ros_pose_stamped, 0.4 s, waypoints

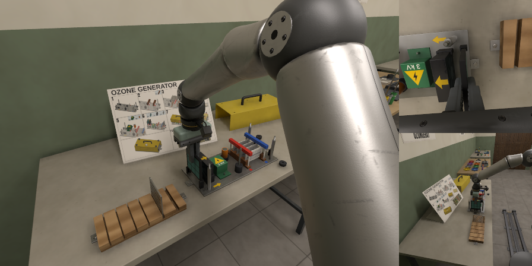R 601 -141 105, 0 0 -100, 0 100 0, 7. Base. Camera 135 119 511, 74 -45 -51, -53 -85 -1
pose: {position: {x: 0.6010, y: -0.1413, z: 0.1048}, orientation: {x: 0.002, y: -1.000, z: 0.001, w: 0.000}}
gripper: {position: 0.0070}
base: {forward: 0.0000, left: 0.0000, turn_left: 0.000}

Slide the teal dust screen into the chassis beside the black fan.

pose: {position: {x: 0.6007, y: -0.1415, z: 0.1023}, orientation: {x: 0.002, y: -1.000, z: 0.001, w: -0.001}}
gripper: {position: 0.0000}
base: {forward: 0.0000, left: -0.0001, turn_left: 0.000}
